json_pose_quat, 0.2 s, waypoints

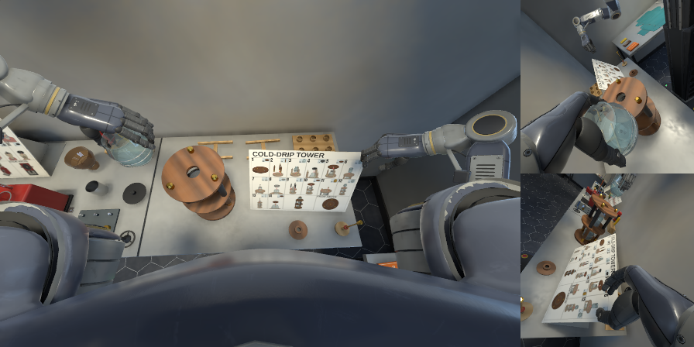R 334 -368 313, 2 5 -100, 34 94 5, 33, tips 15 23 124, 24 70 125, 7 70 125, -10 40 66, -22 39 59. L 372 322 422, 0 -1 -100, 0 100 -1, 96, tips 15 10 123, 21 -105 124, 4 -99 126, -13 -99 122, -28 -105 101. Base. Head -3 66. Camera 92 -3 832, 41 -2 -91, -5 -100 0
{"right": {"position": [0.334, -0.368, 0.313], "rotation": [0.005, 0.175, 0.984, 0.024], "gripper": 0.033, "thumb": [0.015, 0.023, 0.124], "index": [0.024, 0.070, 0.125], "middle": [0.007, 0.070, 0.125], "ring": [-0.010, 0.040, 0.066], "little": [-0.022, 0.039, 0.059]}, "left": {"position": [0.372, 0.322, 0.422], "rotation": [0.001, -0.001, -1.000, 0.005], "gripper": 0.096, "thumb": [0.015, 0.010, 0.123], "index": [0.021, -0.105, 0.124], "middle": [0.004, -0.099, 0.126], "ring": [-0.013, -0.099, 0.122], "little": [-0.028, -0.105, 0.101]}, "base": [0.000, 0.000, 0.000], "head": [-0.051, 1.150]}

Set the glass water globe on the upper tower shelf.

{"right": {"position": [0.333, -0.367, 0.312]}, "left": {"position": [0.363, 0.279, 0.456], "rotation": [0.002, -0.001, -1.000, 0.007], "gripper": 0.082, "thumb": [0.016, -0.034, 0.124], "index": [0.020, -0.087, 0.128], "middle": [0.004, -0.089, 0.126], "ring": [-0.012, -0.099, 0.121]}}
